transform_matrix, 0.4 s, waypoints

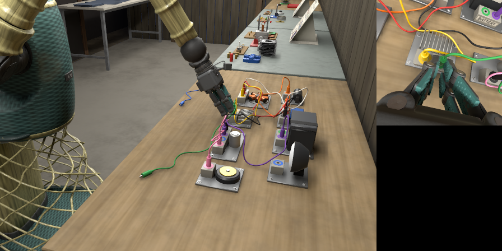R 790 -75 49, 53 -14 -84, -22 -97 2, 12. Base. Camera 755 -1140 501, -8 89 -44, 100 10 0
matrix: 0.819 -0.224 0.529 0.790 -0.174 -0.974 -0.143 -0.075 0.547 0.025 -0.837 0.049; gripper: 0.012
base: 0.000 0.000 0.000

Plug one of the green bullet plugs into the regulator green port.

matrix: 0.819 -0.223 0.528 0.790 -0.174 -0.974 -0.143 -0.074 0.546 0.026 -0.837 0.050; gripper: 0.022
